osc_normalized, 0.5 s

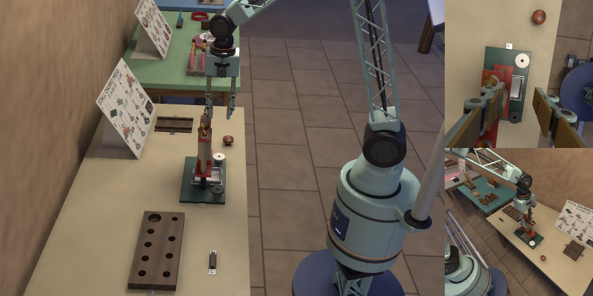R 537 -306 290, 0 -1 -100, -96 27 -1, 52. Base. Camera 932 1166 1185, -22 -79 -57, -97 24 4

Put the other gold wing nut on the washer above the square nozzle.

[0.242, -0.062, -0.001, 0.000, 0.000, 0.000, 0.42, 0.000, 0.000, 0.000]
